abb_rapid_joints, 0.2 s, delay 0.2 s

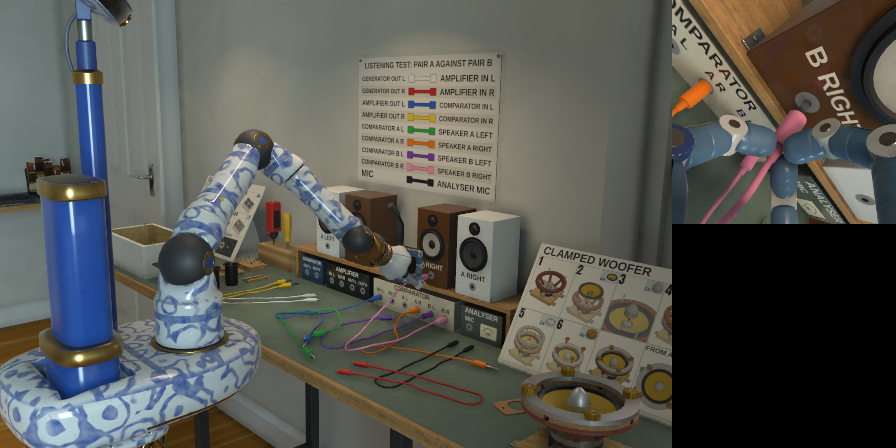R joints -31 49 -45 109 -31 -35 114, 713 -35 138, 85 -3 -53, 24 -87 43, 7, tips 0 -14 133, 8 4 130, -10 6 131. Torso joints 526. Base. Camera -591 -1249 642, 63 75 -20, 77 -64 0
MoveAbsJ [-31.0,48.9,-45.1,109.2,-30.5,-34.5,113.8], vmax, fine, tool0;
g_MoveTo 7.0;
Set_thumb [0.0,-14.3,133.4];
Set_index [7.9,4.0,129.7];
Set_middle [-9.9,5.6,131.4];
Set_torso [525.6];
Set_base [0.0,0.0,0.0];

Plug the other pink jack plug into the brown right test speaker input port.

MoveAbsJ [-29.1,49.5,-43.9,107.0,-32.2,-34.7,114.6], vmax, fine, tool0;
g_MoveTo 0.0;
Set_thumb [0.0,-5.9,128.1];
Set_index [1.9,1.5,126.2];
Set_middle [-0.2,0.3,125.6];
